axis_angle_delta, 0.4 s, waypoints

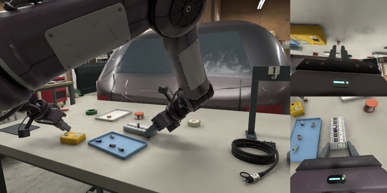R 585 -283 19, 19 72 -67, 97 -26 0, 55. L 490 42 31, 71 -1 -71, 2 100 0, 15. Camera -19 -510 275, 91 37 -19, 37 -93 -3

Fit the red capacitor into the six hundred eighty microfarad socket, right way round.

right position: 0.0 0.1 -0.1; rotation: 0.32 0.94 0.12 0.2; gripper: 4.5
left position: 0.4 0.1 -0.5; rotation: 0.22 0.37 0.90 1.0; gripper: 0.0
